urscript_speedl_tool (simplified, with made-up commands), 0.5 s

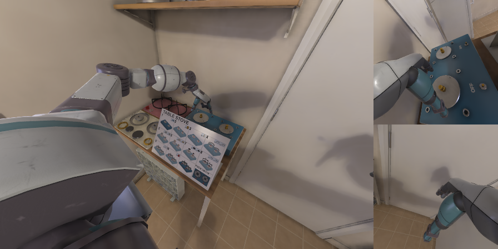R 651 441 161, 0 100 0, 71 0 71, 119, tips 21 -14 152, 30 130 154, 6 130 155. L 113 546 757, 0 100 1, -97 -1 25, 85, tips 21 14 152, 22 -130 153, 9 -55 92. Base. Head 45 42. Camera 688, 0 67 74, 100 0 0

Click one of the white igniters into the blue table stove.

right: speedl(in_tool([0.000, 0.000, 0.000, 0.00, 0.00, 0.00]), a=5)
right: rq_move(0)
right: set_thumb([0.000, 0.000, 0.000])
right: set_index([0.000, 0.000, 0.000])
right: set_middle([0.000, 0.000, 0.000])
left: speedl(in_tool([-0.007, 0.040, -0.034, 0.00, 0.00, -0.10]), a=5)
left: rq_move(115)
left: set_thumb([0.000, -0.024, 0.003])
left: set_index([0.000, 0.038, 0.004])
left: set_middle([0.000, 0.000, 0.000])
set_base([0.000, 0.000, 0.000])
set_head([0.00, 0.00])
